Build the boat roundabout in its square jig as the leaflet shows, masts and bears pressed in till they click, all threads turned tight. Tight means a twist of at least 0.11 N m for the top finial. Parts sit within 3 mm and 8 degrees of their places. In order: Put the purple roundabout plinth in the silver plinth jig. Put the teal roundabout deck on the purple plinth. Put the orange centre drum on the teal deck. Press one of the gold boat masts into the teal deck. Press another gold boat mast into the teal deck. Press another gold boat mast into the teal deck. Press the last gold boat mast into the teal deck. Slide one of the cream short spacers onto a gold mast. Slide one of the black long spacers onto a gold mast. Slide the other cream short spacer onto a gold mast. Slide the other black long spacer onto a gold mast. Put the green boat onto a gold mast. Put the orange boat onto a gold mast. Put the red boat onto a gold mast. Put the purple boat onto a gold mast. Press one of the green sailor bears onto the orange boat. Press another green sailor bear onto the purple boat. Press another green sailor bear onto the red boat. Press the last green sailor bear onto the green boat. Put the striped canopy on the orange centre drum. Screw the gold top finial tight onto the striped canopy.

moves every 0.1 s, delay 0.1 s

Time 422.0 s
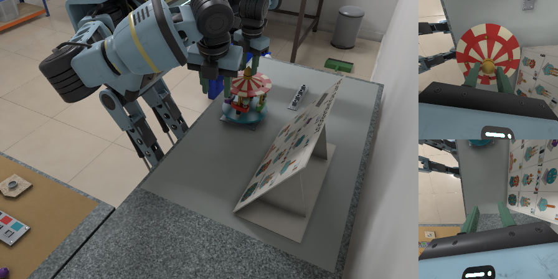C541 R504606415507597525595500470042e430584398 L533639496500600500572500430036e561571567

L500500500
L500500500500500500464
hold
hold
hold
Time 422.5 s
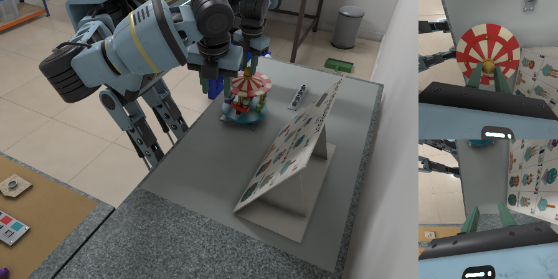C541 R504606415507597525595500470042e430584398 L533639496500600500572500430027e561571567

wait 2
L501500500500523500500
L500500500500546500500
L500500500500555500500
L500500500500555500500
L500500500500555500500
